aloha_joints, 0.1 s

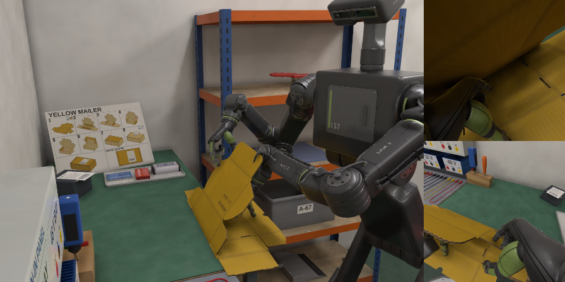R joints -18 36 44 138 70 -95 34, 302 -329 150, -1 48 -87, 97 -20 -12, 28, tips 15 17 124, 15 76 126, 6 43 74, -10 40 66, -22 39 59. L joints 59 -5 -93 93 27 -81 88, 363 -188 16, -10 -12 -99, -96 27 6, 72, tips 15 12 123, 15 -106 123, 6 -43 74, -10 -40 66, -21 -39 60. Torso joints 456. Base. Camera 964 691 556, -49 -83 -27, -86 52 -3
[1.037, -0.084, -1.617, 1.628, 0.467, -1.410, 1.528, 0.75, 0.015, 0.012, 0.123, 0.015, -0.106, 0.123, 0.006, -0.043, 0.074, -0.010, -0.040, 0.066, -0.021, -0.039, 0.060, -0.321, 0.636, 0.768, 2.415, 1.227, -1.654, 0.586, 0.29, 0.015, 0.017, 0.124, 0.015, 0.076, 0.126, 0.006, 0.043, 0.074, -0.010, 0.040, 0.066, -0.022, 0.039, 0.059, 0.456, 0.000, 0.000, 0.000]

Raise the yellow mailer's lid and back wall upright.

[1.034, -0.087, -1.613, 1.606, 0.497, -1.403, 1.511, 0.60, 0.015, 0.013, 0.123, 0.016, -0.096, 0.126, 0.006, -0.043, 0.074, -0.010, -0.040, 0.066, -0.021, -0.039, 0.059, -0.216, 0.764, 0.653, 2.369, 1.187, -1.669, 0.666, 0.27, 0.015, 0.017, 0.124, 0.015, 0.072, 0.125, 0.006, 0.044, 0.074, -0.010, 0.040, 0.066, -0.021, 0.039, 0.059, 0.456, 0.000, 0.000, 0.000]
